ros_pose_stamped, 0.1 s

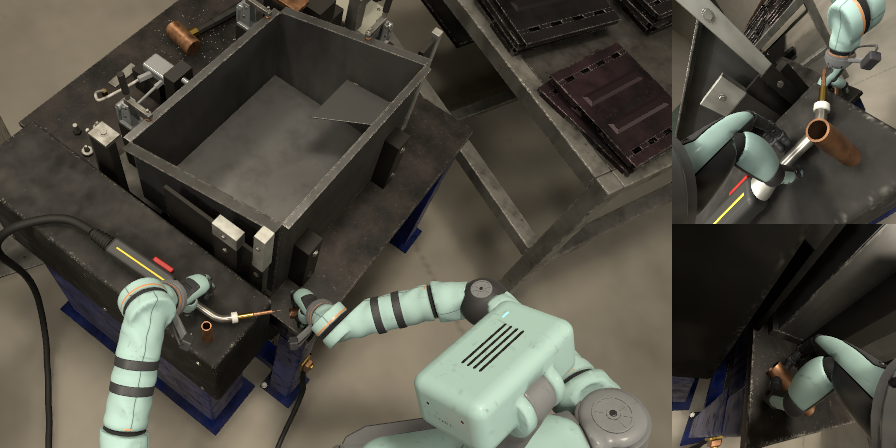R 496 154 624, -1 9 -100, 98 19 1, 7, tips 20 26 90, 15 52 92, 5 38 52. L 477 363 802, 0 0 -100, -74 68 0, 30, tips 13 -18 104, 18 -60 105, 3 -61 105. Camera 36 332 1982, 44 -19 -88, -16 -98 14
right_pose: {position: {x: 0.4959, y: 0.1540, z: 0.6245}, orientation: {x: -0.636, y: -0.770, z: -0.030, w: 0.031}}
right_gripper: {position: 0.0070}
right_thumb: {thumb_x: 0.0196, thumb_y: 0.0257, thumb_z: 0.0897}
right_index: {index_x: 0.0153, index_y: 0.0521, index_z: 0.0925}
right_middle: {middle_x: 0.0052, middle_y: 0.0384, middle_z: 0.0524}
left_pose: {position: {x: 0.4766, y: 0.3631, z: 0.8021}, orientation: {x: 0.402, y: -0.916, z: 0.000, w: 0.001}}
left_gripper: {position: 0.0298}
left_thumb: {thumb_x: 0.0127, thumb_y: -0.0180, thumb_z: 0.1043}
left_index: {index_x: 0.0175, index_y: -0.0602, index_z: 0.1054}
left_middle: {middle_x: 0.0033, middle_y: -0.0606, middle_z: 0.1053}

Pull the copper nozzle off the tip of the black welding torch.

right_pose: {position: {x: 0.4959, y: 0.1536, z: 0.6232}, orientation: {x: -0.636, y: -0.770, z: -0.030, w: 0.031}}
right_gripper: {position: 0.0000}
right_thumb: {thumb_x: 0.0206, thumb_y: 0.0277, thumb_z: 0.0887}
right_index: {index_x: 0.0163, index_y: 0.0492, index_z: 0.0915}
right_middle: {middle_x: 0.0052, middle_y: 0.0384, middle_z: 0.0525}
left_pose: {position: {x: 0.4758, y: 0.3630, z: 0.8022}, orientation: {x: 0.403, y: -0.915, z: 0.000, w: 0.000}}
left_gripper: {position: 0.0210}
left_thumb: {thumb_x: 0.0127, thumb_y: -0.0220, thumb_z: 0.1043}
left_index: {index_x: 0.0175, index_y: -0.0552, index_z: 0.1054}
left_middle: {middle_x: 0.0033, middle_y: -0.0556, middle_z: 0.1053}
